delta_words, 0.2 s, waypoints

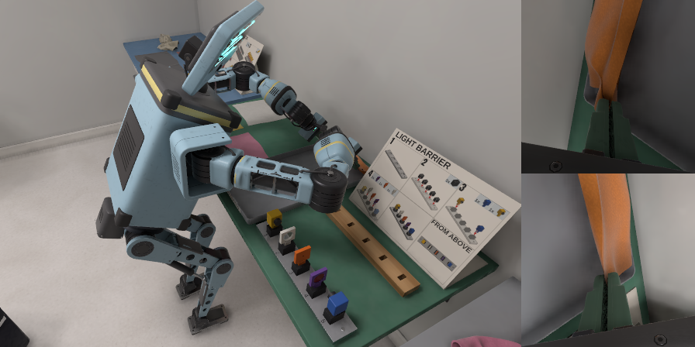R 362 759 1006, 58 77 28, 68 -64 35, 2. L 267 758 1200, 58 75 30, -67 66 -34, 2. Base. Camera 830, 0 62 78, 100 0 0

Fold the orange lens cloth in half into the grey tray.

R left 24 down 18 near 12 tipnear 2 tipleft 3 close 1 L left 24 down 18 near 13 tipnear 1 tipleft 4 close 1 B500501500
